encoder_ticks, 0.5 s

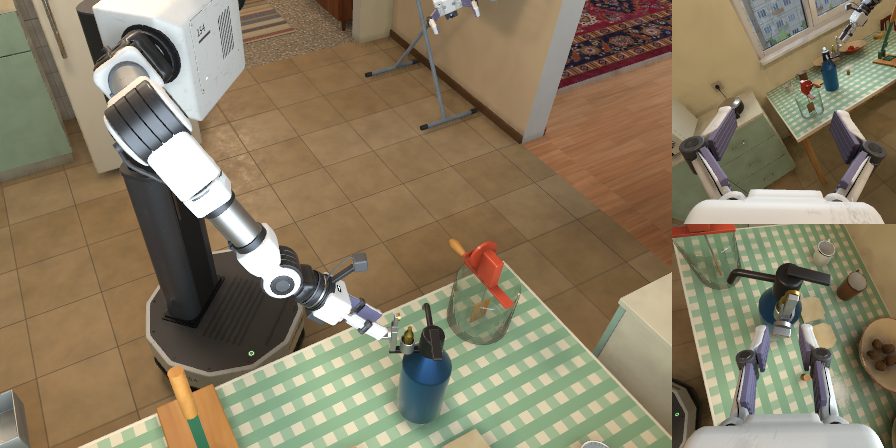R joints 125 46 95 103 -19 2, 643 -471 311, 72 23 -66, 45 -87 19, 32. L joints 125 43 80 62 -78 19, 631 362 496, 40 -91 -7, -85 -34 -40, 96. Torso joints 838. Camera 758 -1080 1192, -21 67 -71, 95 30 0
3467,2571,3131,3223,1835,2070,32,3473,2534,2956,2758,1163,2264,96,838

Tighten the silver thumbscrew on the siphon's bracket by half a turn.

3430,2620,3156,3310,1679,1711,32,3473,2534,2957,2758,1164,2264,96,838
